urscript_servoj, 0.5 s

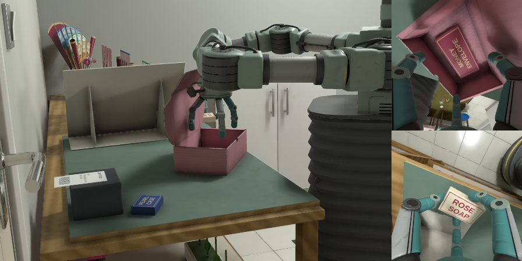R joints 99 31 -111 54 -109 97 56, 647 -332 72, 4 -8 -100, -43 90 -9, 53, tips 0 -34 146, 30 17 146, -31 17 146. L joints 91 22 -82 98 -130 121 34, 494 65 119, 2 0 -100, 100 -1 2, 130, tips 0 73 146, 64 -36 146, -63 -37 146. Torso joints 242. Base. Camera 90 1405 439, 32 -92 -23, -95 -32 -4
servoj([1.7209, 0.5476, -1.9338, 0.9508, -1.9002, 1.6865, 0.9839]) # right
rq_move(159) # right
set_thumb([0.000, -0.034, 0.146]) # right
set_index([0.030, 0.017, 0.146]) # right
set_middle([-0.031, 0.017, 0.146]) # right
servoj([1.5935, 0.3831, -1.4381, 1.7105, -2.2753, 2.1079, 0.5989]) # left
rq_move(21) # left
set_thumb([0.000, 0.073, 0.146]) # left
set_index([0.064, -0.036, 0.146]) # left
set_middle([-0.063, -0.037, 0.146]) # left
set_torso([0.242])
set_base([0.000, 0.000, 0.0000])

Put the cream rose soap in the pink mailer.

servoj([1.8426, 0.6860, -1.9266, 1.4882, -1.9483, 1.7041, 1.1152]) # right
rq_move(185) # right
set_thumb([0.000, -0.024, 0.144]) # right
set_index([0.016, 0.011, 0.141]) # right
set_middle([-0.016, 0.010, 0.141]) # right
servoj([1.5659, 0.5170, -1.3951, 1.7918, -2.3340, 2.1941, 0.9505]) # left
rq_move(83) # left
set_thumb([0.000, 0.059, 0.146]) # left
set_index([0.046, -0.026, 0.146]) # left
set_middle([-0.046, -0.027, 0.146]) # left
set_base([0.000, 0.000, -0.0001])
